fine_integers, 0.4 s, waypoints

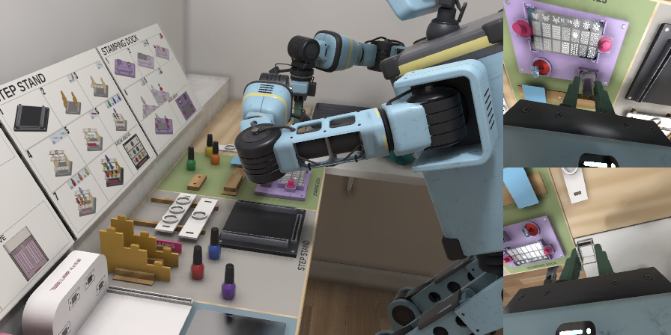R 513 -171 122, -1 1 -100, 30 -95 -1, 29. L 484 76 68, 1 -1 -100, -24 97 -1, 27. Base. Camera -77 1273 622, 42 -82 -39, -88 -47 5
51284,-17128,12231,-30964,-4719,90,2857,48371,7596,6816,-3821,31118,-162,2668,0,0,0

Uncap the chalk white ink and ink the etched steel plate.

51275,-17123,12224,-30962,-4721,89,2268,48386,7747,6866,9863,29666,-135,2668,-25,19,3
